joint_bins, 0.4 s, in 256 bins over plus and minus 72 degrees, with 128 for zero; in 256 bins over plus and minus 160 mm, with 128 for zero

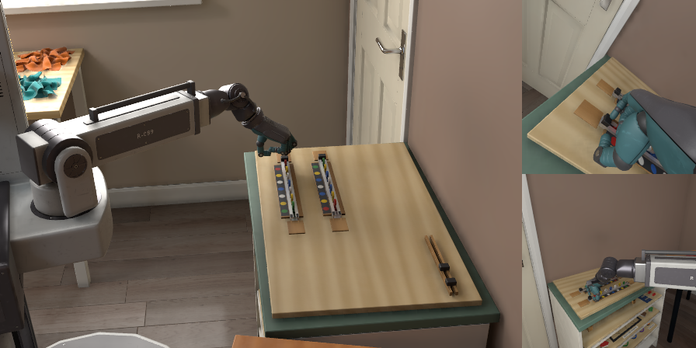R joints -23 88 19 -24 -57 45, 624 192 824, 2 4 -100, 97 -24 1, 14, tips 18 25 104, 18 71 106, 6 36 86, -9 31 78, -19 32 70. Torso joints 543. Base. Camera 101 -1509 1793, 23 84 -50, 96 -29 -3

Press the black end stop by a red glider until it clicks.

128 126 129 127 130 129 38 128 128 128 128 128 128 128 128 128 128 128 128 128 128 128 128 128 128 128
